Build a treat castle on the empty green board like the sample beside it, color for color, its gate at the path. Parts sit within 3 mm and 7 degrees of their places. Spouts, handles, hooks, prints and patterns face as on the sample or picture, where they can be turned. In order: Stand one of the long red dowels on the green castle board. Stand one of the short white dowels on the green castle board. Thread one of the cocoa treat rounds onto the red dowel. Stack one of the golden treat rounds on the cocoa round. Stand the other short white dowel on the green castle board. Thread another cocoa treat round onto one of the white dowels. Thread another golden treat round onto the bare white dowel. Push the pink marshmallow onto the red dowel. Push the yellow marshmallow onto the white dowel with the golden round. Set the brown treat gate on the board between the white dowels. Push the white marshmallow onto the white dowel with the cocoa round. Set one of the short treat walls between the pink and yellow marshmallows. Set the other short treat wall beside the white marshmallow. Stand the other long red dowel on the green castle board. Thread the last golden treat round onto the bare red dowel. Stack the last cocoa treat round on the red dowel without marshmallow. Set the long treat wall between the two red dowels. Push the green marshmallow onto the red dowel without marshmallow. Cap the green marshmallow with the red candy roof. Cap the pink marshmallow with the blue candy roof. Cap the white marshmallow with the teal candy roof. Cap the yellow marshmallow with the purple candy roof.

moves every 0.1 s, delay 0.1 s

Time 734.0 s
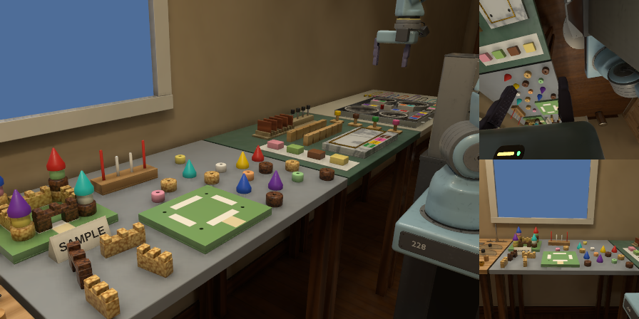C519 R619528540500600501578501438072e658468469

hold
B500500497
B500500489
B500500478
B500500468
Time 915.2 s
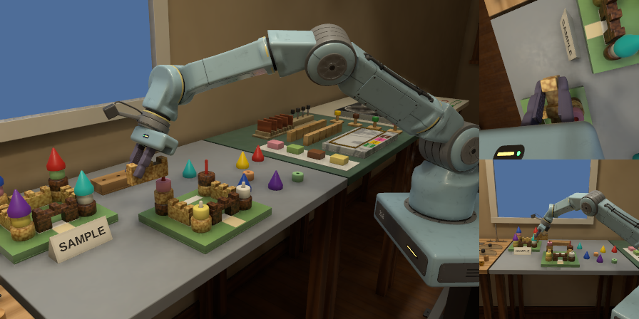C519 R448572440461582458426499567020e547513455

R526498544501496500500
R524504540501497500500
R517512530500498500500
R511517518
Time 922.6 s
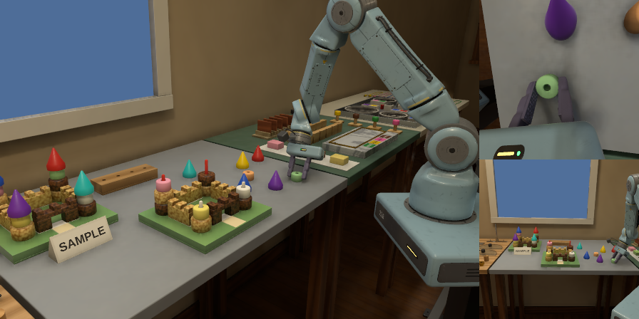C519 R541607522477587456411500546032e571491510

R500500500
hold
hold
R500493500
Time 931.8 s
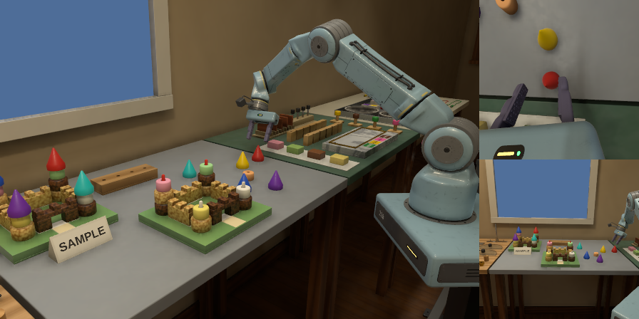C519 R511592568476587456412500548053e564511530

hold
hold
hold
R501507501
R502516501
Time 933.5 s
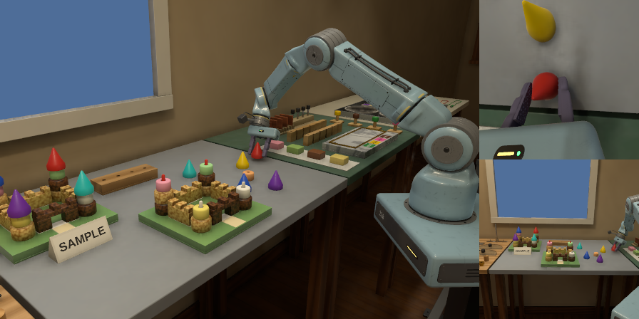C519 R513604568476586456412500548041e561517533

R493474483
R487476471
R482480462501501501500
R481483458
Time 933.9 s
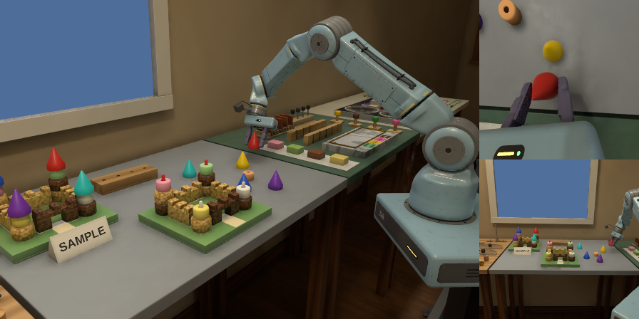C519 R508593559476587456412500548041e562509526

R481484455500501500500
R480485454
R480486455500501500500
R480486455500501500500
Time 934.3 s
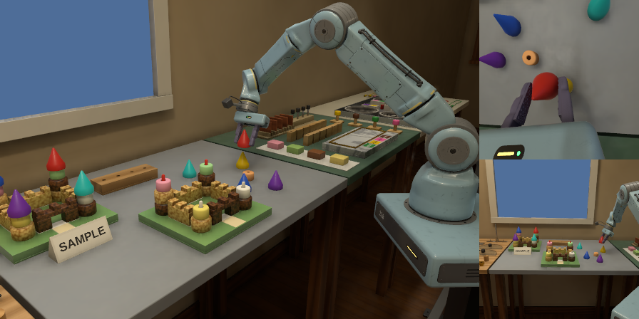C519 R499586537475587457413499550041e561500509

R480485455500501500500
R481485455500501500500
R481486456500501501500
R480486456500502501500
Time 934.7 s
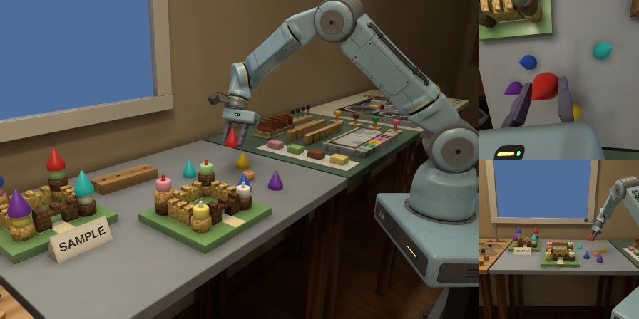C519 R491580519474587457414499551041e561496499

R480486456
R481486457500501500500
R483490462
R487494470
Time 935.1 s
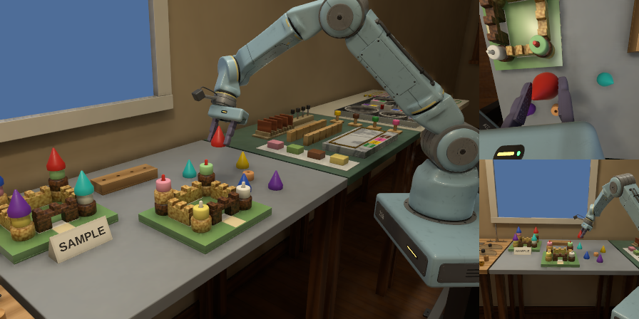C519 R482574498472587458415498553041e561494486

R492499482
R496501491
R498502498500501500500
hold
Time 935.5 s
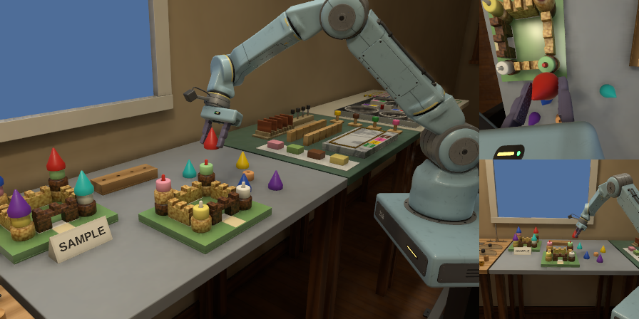C519 R479574493472587458415498553041e560494483

hold
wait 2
R499500495
R497501490
R494505484
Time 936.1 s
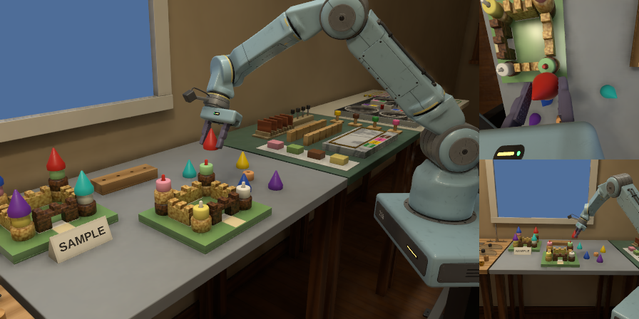C519 R479574491472586458416498554041e560494482

R493508482
R495509487
R498508494
R499507499e496503496
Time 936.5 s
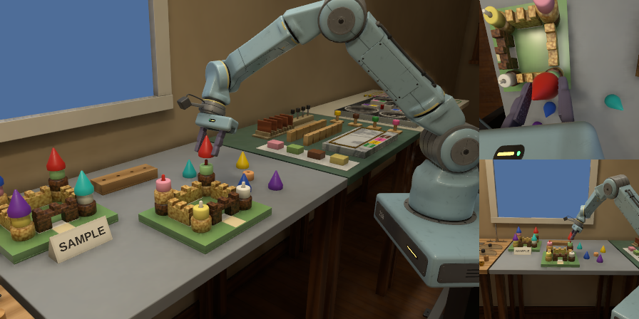C519 R477578486472587458416498554041e558496479

R500507499
R500507499
R500508500
R500509500
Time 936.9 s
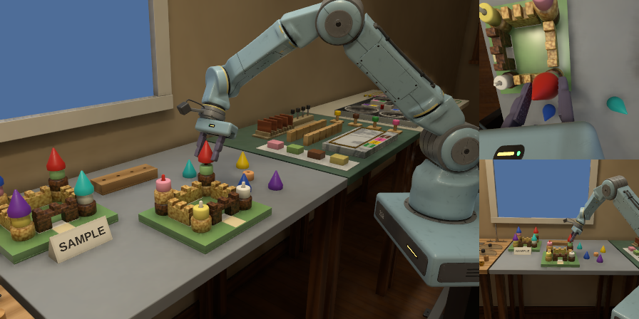C519 R476581486472586458416498554041e556497478

R499509500
R499506500
R500504501
R500504500
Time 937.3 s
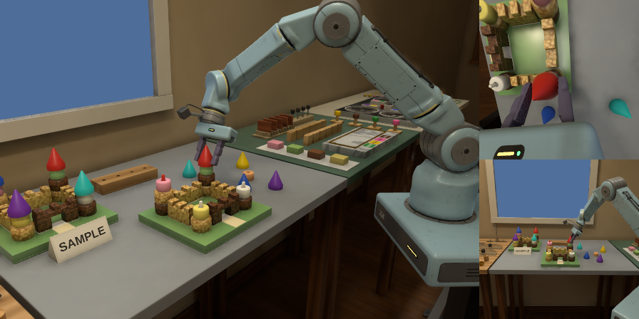C519 R476583486472586458416499554041e555498479

hold
hold
R500502500
R500500500501500500510
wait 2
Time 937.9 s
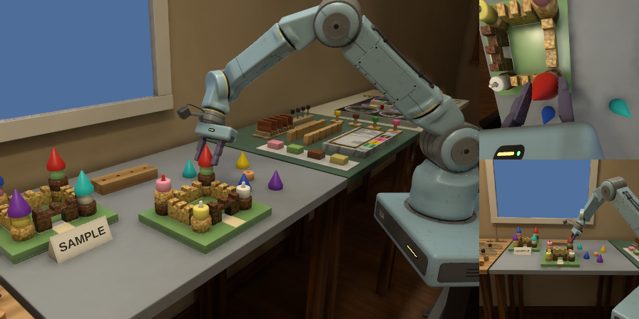C519 R476583485472587458416499554048e556498478

hold
hold
R499499501
R498497502
R498493502
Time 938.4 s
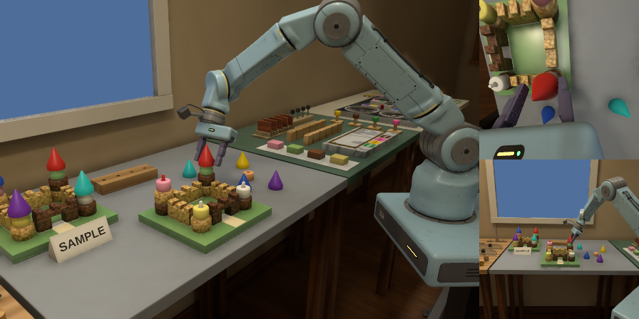C519 R476583486472587459416498553051e556498478

R499488501
R501483501
R504481502
R510488506500499500500
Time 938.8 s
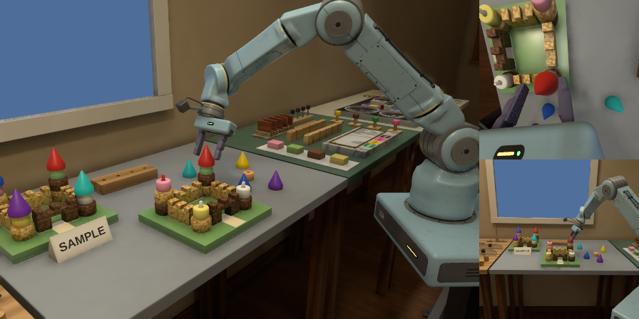C519 R476577486472587459416498554051e558495479

R517500511
R525512517
R531521521499499500503
R532526523499498499503
